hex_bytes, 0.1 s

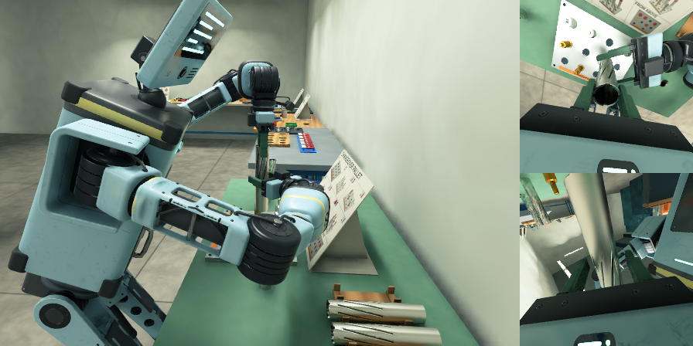R 11 313 972, -59 -1 81, -81 0 -59, 65. L 11 230 970, 0 100 1, 14 1 -99, 41. Base. Camera 542, 0 29 96, 100 -2 0

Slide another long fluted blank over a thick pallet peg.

80B80779E80080080069A800800800800800800FEA800800800
